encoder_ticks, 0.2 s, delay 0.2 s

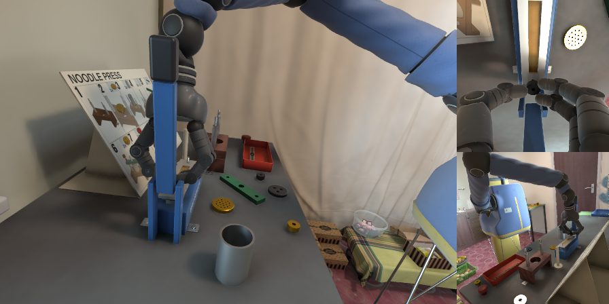R joints 117 16 -112 103 -57 27 -9, 705 114 99, -8 21 -97, -98 -19 4, 14, tips 0 -21 159, 15 17 160, -15 15 160. Torso joints 463. Base. Camera 525 463 316, 21 -91 -36, -96 -26 12
3376,2226,772,3215,1401,2351,1942,14,0,-21,159,15,17,160,-15,15,160,463,0,0,2048

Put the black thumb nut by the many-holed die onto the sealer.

3372,2229,778,3223,1394,2336,1989,0,0,-17,158,15,11,157,-15,14,160,463,0,0,2048
